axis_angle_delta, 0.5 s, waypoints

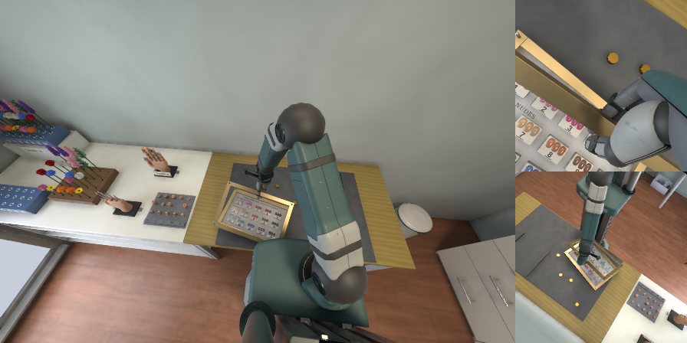R 403 218 165, -58 18 -80, 76 -25 -61, 3, tips 15 43 123, 21 60 125, 4 62 125. Base. Camera 11 181 967, 56 6 -83, 11 -99 0

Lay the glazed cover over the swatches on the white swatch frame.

position: 3.0 -0.9 -6.4; rotation: -0.04 -0.22 0.97 1.2; gripper: 0.0; thumb: 0.1 0.2 -0.1; index: 0.0 -0.4 -0.1; middle: 0.0 -0.2 -0.1
base: 0.0 0.0 0.0
